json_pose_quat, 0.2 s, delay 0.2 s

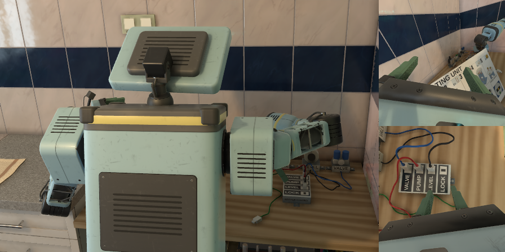R 480 -339 100, -1 -53 -85, -97 -19 14, 42. L 506 252 347, 56 -83 -7, -77 -49 -40, 110. Base. Camera -1038 -292 956, 90 18 -39, 17 -98 -6
{"right": {"position": [0.480, -0.339, 0.100], "rotation": [0.222, 0.755, -0.595, 0.166], "gripper": 0.042}, "left": {"position": [0.506, 0.252, 0.347], "rotation": [0.190, 0.561, -0.468, 0.655], "gripper": 0.110}, "base": [0.000, 0.000, 0.000]}

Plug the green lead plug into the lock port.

{"right": {"position": [0.444, -0.316, 0.108], "rotation": [0.149, 0.825, -0.542, 0.062]}, "left": {"position": [0.506, 0.252, 0.346]}}
